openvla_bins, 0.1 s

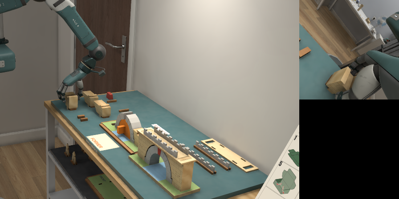R -349 -5 1863, -15 88 46, -86 12 -50, 52, tips 15 13 124, 21 80 125, 5 80 125. Base. Camera 732, 7 -94 -35

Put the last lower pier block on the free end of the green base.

128 128 128 128 128 128 118 128 129 128 128 127 128 128 127 128 128 128 128
